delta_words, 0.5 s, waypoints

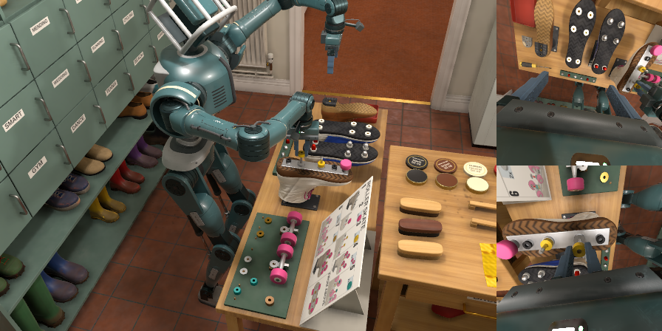R 119 1020 1209, 0 100 0, -99 0 13, 22. L 253 822 1474, 0 100 0, -27 0 -96, 110. Base. Camera 1257, -4 66 75, 100 7 0

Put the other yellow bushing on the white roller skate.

R down 4 close 22
